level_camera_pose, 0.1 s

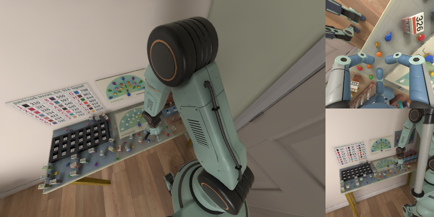R -52 685 287, -1 100 0, -48 -1 88, 27, tips 0 -21 133, 18 10 133, -19 11 133. Base. Camera 1532, 0 81 59, 100 0 0
R487671322499600500452499588027t500500500i500500500m500500500 B500500500

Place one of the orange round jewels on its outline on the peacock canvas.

R487672322500600500452500588027
